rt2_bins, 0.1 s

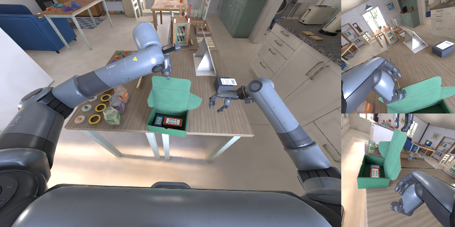R 528 -238 986, -17 22 -96, 68 73 5, 30, tips 17 24 123, 26 70 124, 6 70 124, -15 71 121. L 615 27 1145, 0 -22 -98, -100 0 0, 34, tips 17 -20 123, 26 -71 125, 6 -70 124, -15 -70 121. Base. Head 2 54. Camera 123 1 1482, 59 2 -81, 3 -100 0

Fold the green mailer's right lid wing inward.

0 117 140 125 122 120 148 173 128 128 128 128 128 128 128 128 128 128 128 128 128 128 128 128 128 128 146 128 128 128 128 127 128 128 128 128 128 128 128 128 128 128 128 128
